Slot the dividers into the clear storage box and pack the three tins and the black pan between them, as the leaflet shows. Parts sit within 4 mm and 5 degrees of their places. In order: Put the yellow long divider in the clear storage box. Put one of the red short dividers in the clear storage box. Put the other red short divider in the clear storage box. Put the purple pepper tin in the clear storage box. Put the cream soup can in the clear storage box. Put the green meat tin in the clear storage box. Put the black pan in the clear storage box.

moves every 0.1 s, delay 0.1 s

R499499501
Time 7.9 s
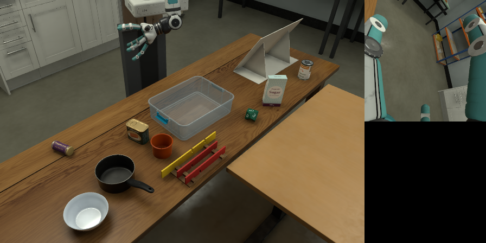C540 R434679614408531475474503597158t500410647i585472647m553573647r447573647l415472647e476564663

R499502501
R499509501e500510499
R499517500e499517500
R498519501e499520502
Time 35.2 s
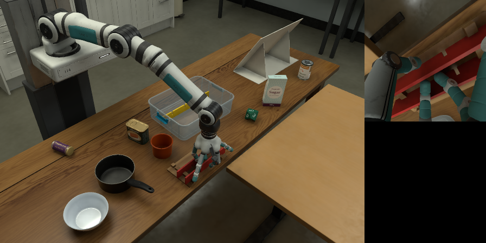C540 R528743476500600500428500570028t500478646i613463629m513518647r487518647l387463629e449633522

Rt500504500m497495499r504495499
Rt500504500m497496500r503496500
Rt500504500m497497500r503496500
Rt500504500m497496500r503496500
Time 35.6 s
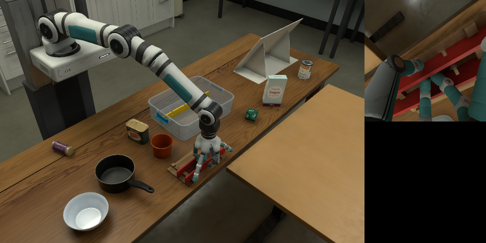C540 R528743476500600500428500569016t500483646i613463629m509512646r491512647l387463629e449633522

Rt500505500m497496500r503496500
Rt500505500m497496500r503495500
Rt500505500m496496499r504495501
Rt500500499m495494502r502498500
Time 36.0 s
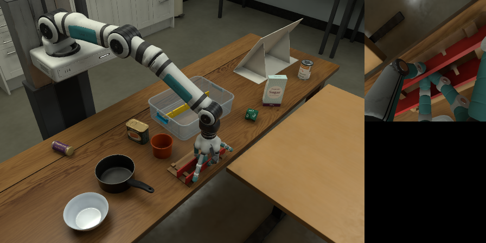C540 R528743476500600500428500569007t500488647i613463629m507509647r493508648l387463629e449633522

Rt500503498m495494500r504496497
Rt500510494i497501503m494492492r507491492l504501503
Rt500516491i494502505m491488487r510487489l506502505
Rt500517490i494502505m490488487r511486489l506502505
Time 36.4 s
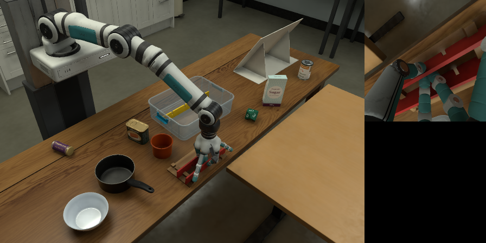C540 R527743476500600500428500569004t500488647i612463630m506507650r494507648l388464630e449633522

Ri494502505l506502505
Ri494502505m490488490l506502505
Ri494502505l506502504
R498498501i494502504m490489491l506502504
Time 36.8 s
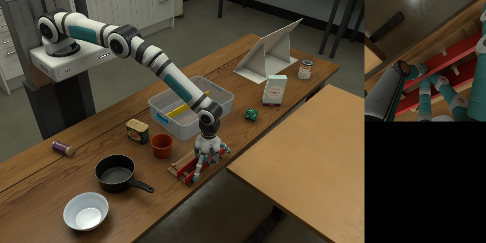C540 R528743476500600500428500569003t500490646i605466636m506507647r495507647l396466636e449633522

Ri494502504r511486489l506502504
Rl507502504
Ri495502503l507502504
Rr511485488l506502503
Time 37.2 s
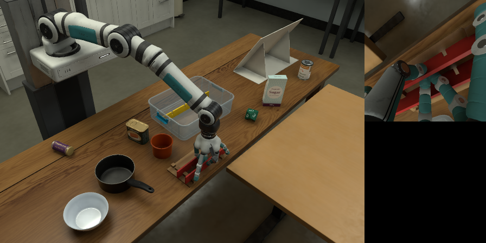C540 R527743477500600500428500569003t500490646i598468641m506507648r495507647l403468641e449633522

Ri497501502m491489491l505502503
R498492500i497501501
R498481500
R498467504499502500500m491490492
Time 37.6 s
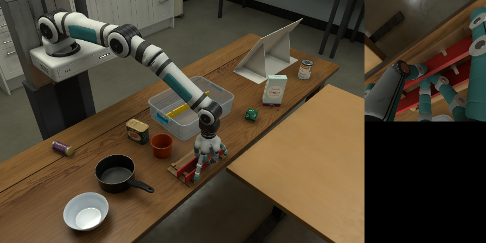C540 R527742477500600500428500569003t500490646i594470643m506507647r495507647l410471645e449632522

R497458510500505500500i497501501
R496457519500510500500
R495466527500515500500
R494476533500517501500
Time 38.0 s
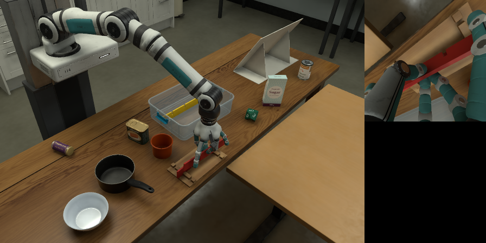C540 R527727481500600500433500575003t500491646i590471644m507507647r495507647l411471645e447616525

R493484535500518501500
R493487534500519500500t500515490m491491493r511484488
R493489534500519500500
R493489534500519501500
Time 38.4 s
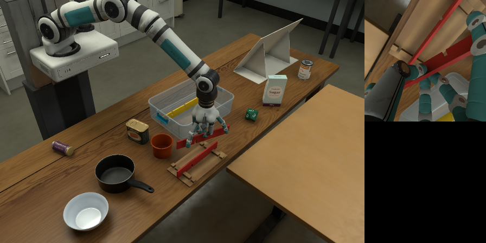C540 R524719495500600499456501590003t500491646i589471645m507508648r495507647l411471645e446602533

R493490536500518501500
R493491535500518500500m491491493r512484487
R493491535500519500500
R494491536500519500500
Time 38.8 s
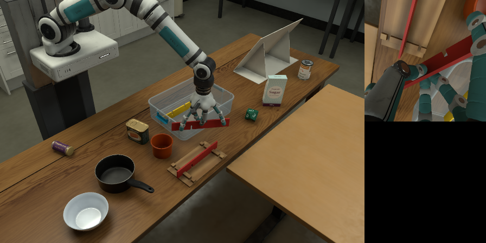C540 R522715510499600499482501598003t500491645i589471645m506508648r495507648l411471645e444593540

R493491536500518500500
R493493536500518500500
R493495536500519500500t501515490m491492493r512483486
R493496537500519500500
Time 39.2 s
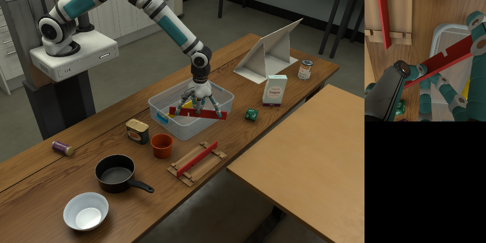C540 R519712525499600498509502600003t500491645i589471645m506508648r495507648l411471645e442587548

R493497537500518500500m490487489
R493498537500518500500
R493500537500519500500
R493501537499519499500
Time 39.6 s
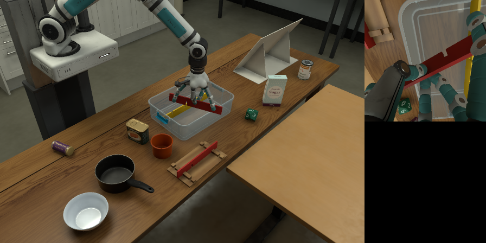C540 R517712541499600498536502593002t500491645i589471645m506508647r495507647l411471645e440583555

R493502538499518499500
R493502536500517499500
R493502533500517500500
R494502528500514500500
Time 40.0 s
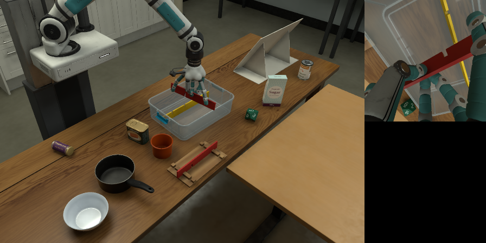C540 R514713557499600497560503580002t500491645i589471645m506508647r495507647l411471645e440581563

R495502522500511499500
R497501514500507499500t501515491m489488490
hold
R498499501
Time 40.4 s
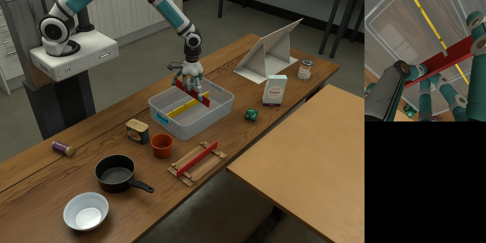C540 R513714566499600496573503569002t500491645i589471645m506508647r495507647l411471645e439580568

hold
hold
R498510500501499497500
R498522500502499495500
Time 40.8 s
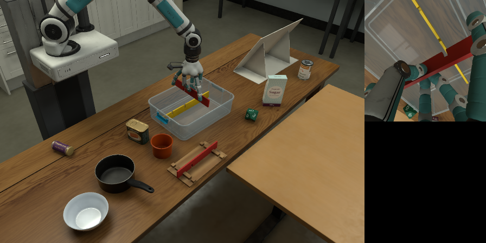C540 R512714567499600497573503569002t500491646i589471645m506508647r495507647l411471645e439580568

R498530499502499495500t501515491m488488490r511483487
R499531499
R498528500
R498522500
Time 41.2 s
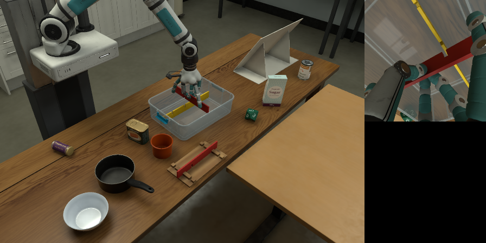C540 R512726567505600499572497569003t500491646i589471645m506508647r494507647l411471645e443585567

R499512500
hold
hold
hold
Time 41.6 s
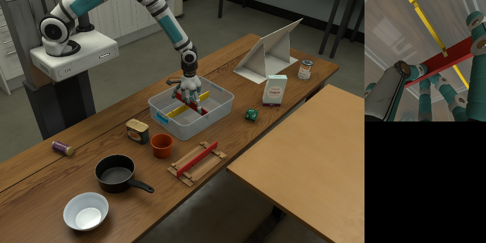C540 R512732567505600499572497569003t500491646i589471645m506508647r494507647l411471645e446589567

R498503500500499499500
R498507500499498499500
R498510500
R500510501t501514491m487488489r511482486
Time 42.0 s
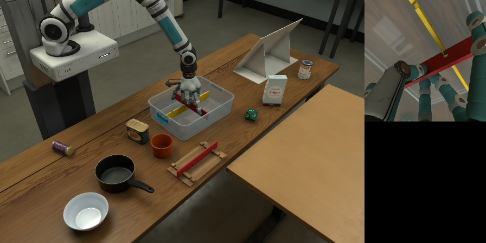C540 R512735566506600498571497571003t500491646i589471645m506508647r494507647l411471645e447590567

R499510500
R498510500
R499510500t501514491m491487490
R499510500
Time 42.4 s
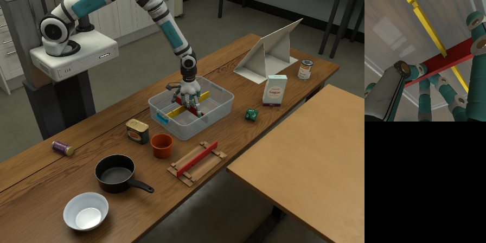C540 R512740567506600498571497571002t500491646i589471645m505508647r494507647l411471645e449593567

R499510500
R499509500
hold
Rt501514491m489487490
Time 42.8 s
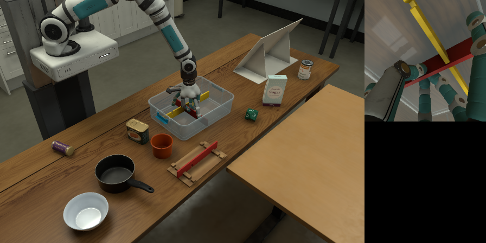C540 R512744567506600498571497571002t500491646i589471645m506508647r494507647l411471645e451597567

R498499500
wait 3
R499500500
hold
hold
Rt501511493m491491492r509487490
Rt500504498m497497498r503495497
Rt500499500m501500500r500501500
hold
Rt500499500m500500499r500500499
Rm500501499r499500499
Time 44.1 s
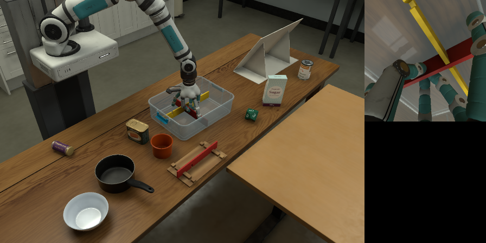C540 R512744567506600498571497571006t500489646i589471645m507509648r493508648l411471645e451597567

R499499500t500497499m501502499r498502499
Rt500493500i508497496m504505500r496506500l492497496
Rt500489500i513496493m505507500r495508500l487496492
Rt500493501i513496492r497506500l487496492
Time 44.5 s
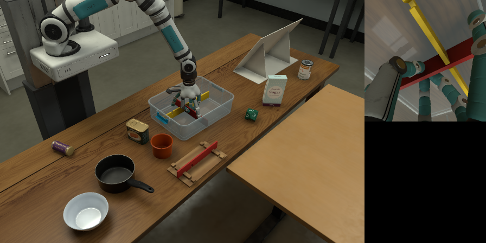C540 R512744567506600498571497571015t500484646i593470643m509512647r491511647l406470643e451597567

Rt500500501i513496491m501501500r500502500l488496492
R499491500t500500501i511496492m501502500r499502500l489496491
R499480500501500500500t500497500i508497493m502504500r497504500l492497493
R499466499i505498496l494498495
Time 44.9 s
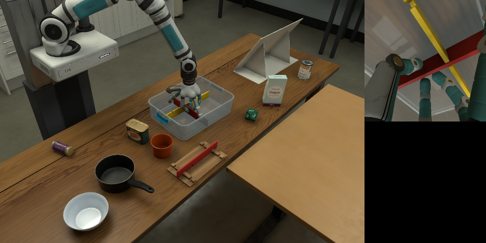C540 R513742567506600498571497571024t500480647i609465633m512516647r489516647l392465633e451596567

R499456499501500499500
R499450490500495496500
R499450477499488492500
R499459462496480488500
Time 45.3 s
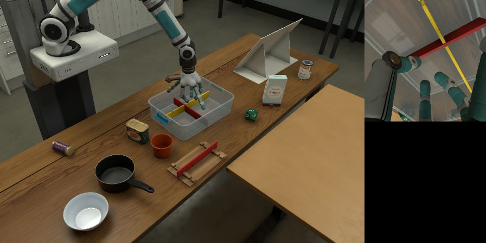C540 R513724564510599499567494574031t500476647i613463629m514519647r486519647l387463629e443584566

R499471451492474485500
R500483445488471486500
R501490443485470490500
R501496442484469495500
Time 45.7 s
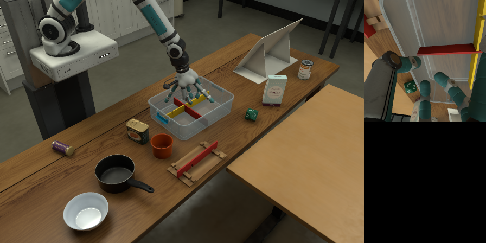C540 R514713543531595495532494594032t500476647i613463629m514519647r486519647l387463629e432574558

R501500441483469499500
R501507440484469502500
R501514442485470505500
R502520443487470508500
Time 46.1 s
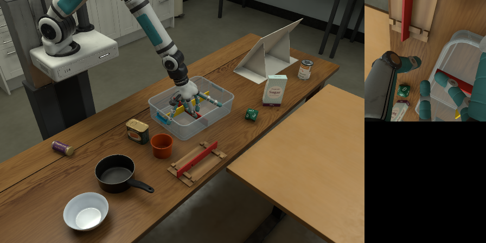C540 R515714517535593489487516598032t500476647i613463629m514519647r486519647l387463629e432576547

R501524446488471510500
R501526450490473510500
R501524457493477509500
R500520466495481507500
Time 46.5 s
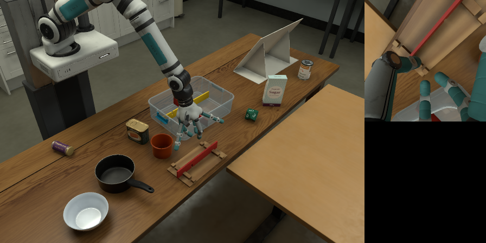C540 R517725495527596487447526581032t500476647i613463629m514520647r486519647l387463629e438588535

R500515475496486505500
R499509484498491503500
R499503493
hold
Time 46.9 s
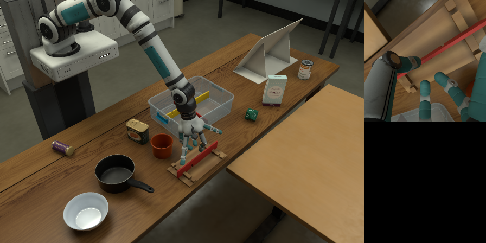C540 R517731486522597488431524568032t500476647i613463629m514519647r486519647l387463629e441597529

hold
hold
hold
R501502499501500503500
R503504498503500507500
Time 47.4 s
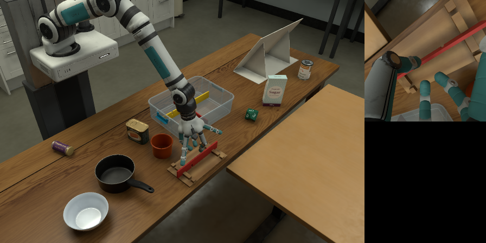C540 R517731486522597488431524568032t500476647i613463629m514520647r486519647l387463629e441597528

R504508497506500510500
R504510497507500512500
R504512497507500511500
R503513498505499509500
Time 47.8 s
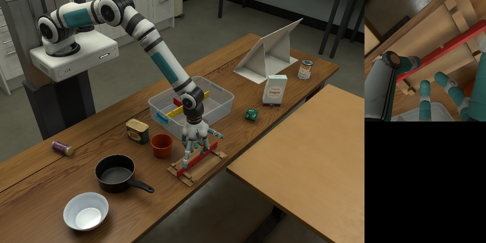C540 R519735485509599495429510570032t500476647i613463629m514520647r486519647l387463629e445607526

R501515499503499505500
R499515500501500502500
R499510500
R499503500
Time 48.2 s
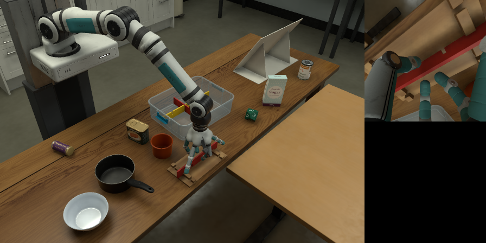C540 R519741484500600500428500569032t500476647i613463629m514520647r486519647l387463629e448618525

hold
hold
Rt500504500m498496500r503497500
Rt500505500m497495500r504496500
Rt500506500m497495500r504495500
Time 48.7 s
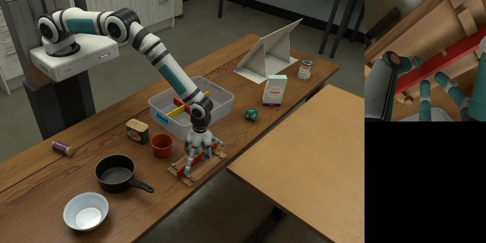C540 R520743484500600500428500569030t500477647i613463629m513519647r486519647l387463629e448619525

Rt500505500m496495500r503495500
Rt500505500m496495500r503495500
R498498500t500505499m496495499r504495499
Rt500506500m496494499r504495499
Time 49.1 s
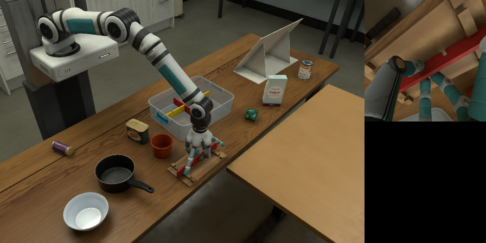C540 R520743484500600500428500569016t500484647i613463629m509513648r490513647l387463629e448619525

Rt500505500m496495499r504495499
Rt500505500m496495500r503496500
R499499500500501499500t500500499m499499499r504495500
Rt500505497m497496497r503497497
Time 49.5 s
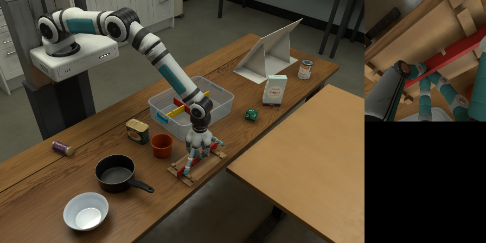C540 R519742484500600500428500569006t500489647i613463629m507509648r493509648l387463629e448618525

Rt500511493i497501503m493492493r506493493l503501503
Rt500517490i494502505m490488490r509489490l506502505
Rt500516490i494502505m490487490r509488490l506502505
Ri494502505l506502505
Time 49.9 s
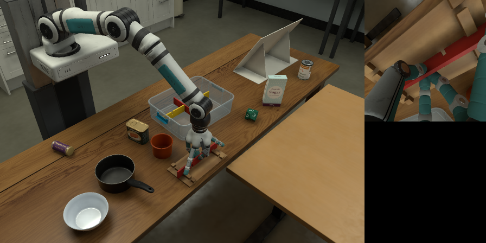C540 R519743484500600500429500570003t500491646i610464632m506507647r494508647l390464632e448618525

Ri494502505l506502505
R498496500i494502505r509489491l506502505
R498486500i494502504l506502504
R498474500500501500500
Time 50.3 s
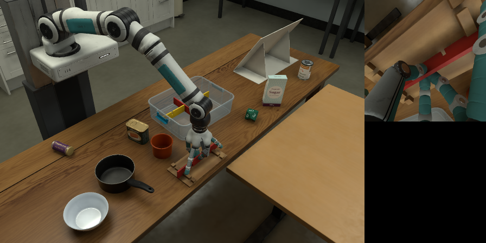C540 R519742484500600500429500570003t500491646i603466638m506507647r494508646l397466638e448618525

R495464501500507500500
R490460503501513500500i496502503r509489492l505502503
R486466503501521500500i495502503l506502503
R483477504500526501500
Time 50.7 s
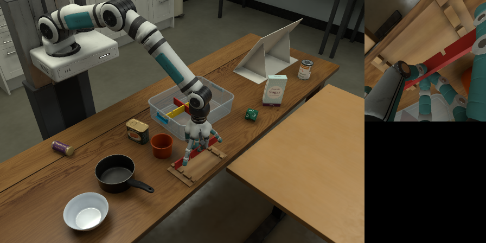C540 R518729485501600500436501577003t500491646i598468641m506507647r494508646l402468641e445607526

R481485505500528501500i498500501l504501502
R481486505500529500500i498500501m490487490l504501502
R482487504500529500500
R482487504501528501500
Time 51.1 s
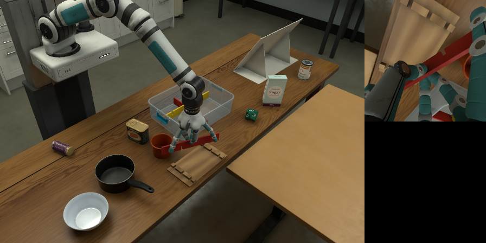C540 R510721487500600500471500596003t500491646i594469643m506507647r494508647l408470644e440596528

R481489504501528501500
R481489504500529500500
R481490504500529500500
R481492505500529500500
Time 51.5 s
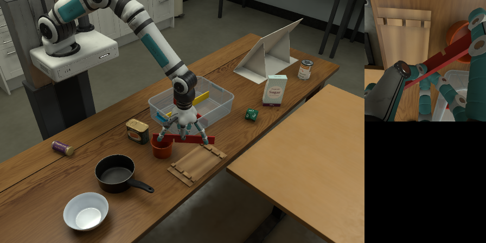C540 R503717488500600500513500599003t500491646i592470644m506507647r494508647l410471645e435589529

R482494505500528501500
R482494504500527501500
R484495504500525501500
R485496503500522500500
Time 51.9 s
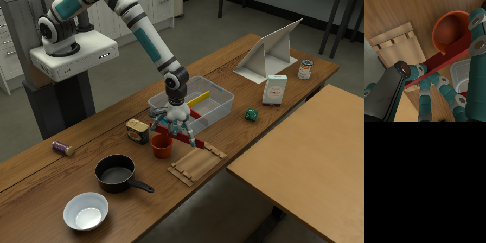C540 R496714490500600500553500585003t500491646i592470644m506507647r494508647l410471645e431583530

R489497502500517500500
R492498502500512500500
R495499501500506500500m489487489r509490492
R497499500
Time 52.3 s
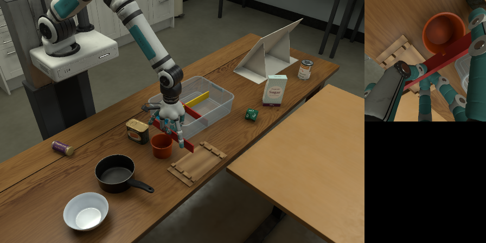C540 R491713491499600500573501568003t500491646i592470644m506507647r494508647l410471645e429580531

hold
hold
B499502500
B495507500
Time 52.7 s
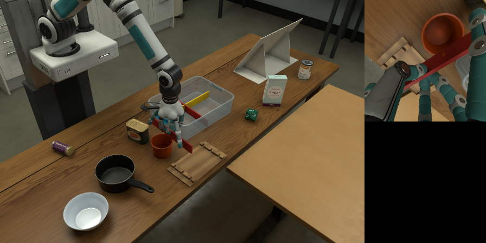C540 R491713491499600500574501567003t500491646i592470644m506507646r494508647l410471645e429580531

B489514500
B482522500
B477529501
B473534501
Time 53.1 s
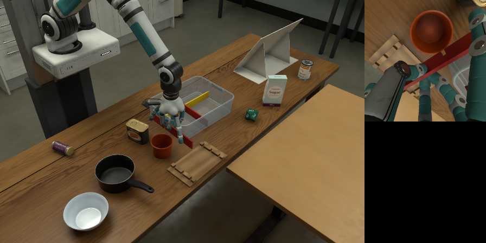C540 R492713500499600500574500567003t500491646i592470644m506507646r494508647l410471645e429580538

B470538500
B468541500
B467543501
Rt499515490r509491493 B467543501
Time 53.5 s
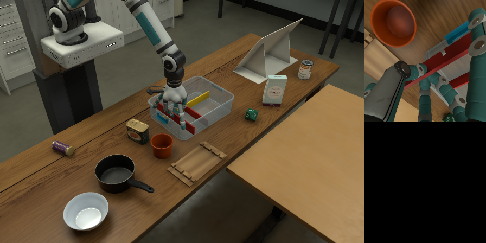C540 R494713521499600500574500568003t500491646i592470644m506507646r494508647l410471645e432580558

B468541500
B471538500
B474533501
B478527501
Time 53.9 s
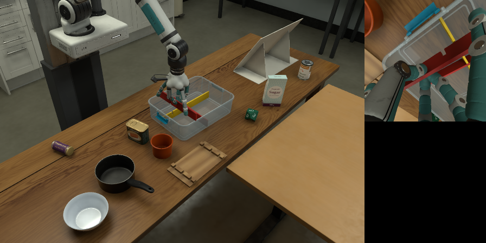C540 R497713543499600500574501568003t500491646i592470644m506507647r494508647l410471645e434580580

B483521500
B489514500
hold
hold
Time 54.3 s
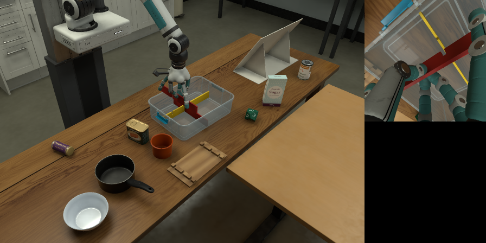C540 R498713553499600500574501568003t500491646i592470644m506507647r494508647l410471645e436580592

hold
hold
hold
hold
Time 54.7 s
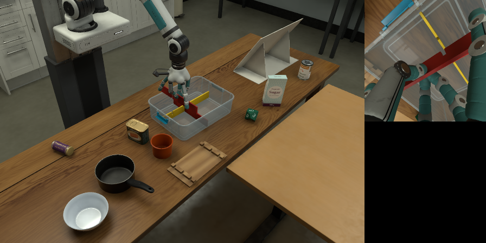C540 R498714552499600500574500568003t500491646i592470644m506507647r494508647l410471645e436580592

Rt499515491m488486489
hold
hold
R497511499500501499500t499515491m488486488r509491493
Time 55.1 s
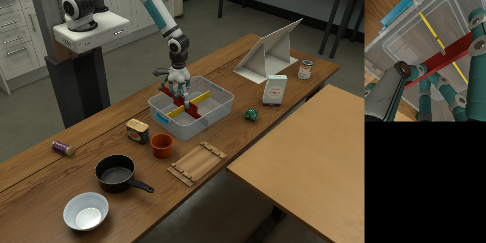C540 R498714553499600500574501568003t500491646i592470644m506508647r494508647l410471645e436580592

R497523499t499515491
R497530499t499515491
R498531499t499515491
R498528500499501500500t499515491
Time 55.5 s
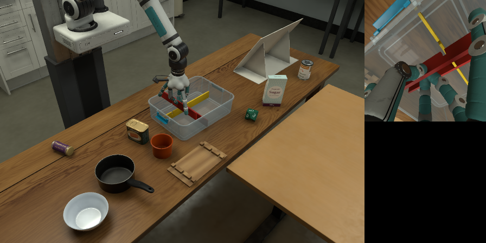C540 R497724552500600500574500567003t500491646i592470644m506508647r494508647l410471645e438585590

R498523500t499514491
R499512500500500499500t499514490
Rt499515490
Rt498514491
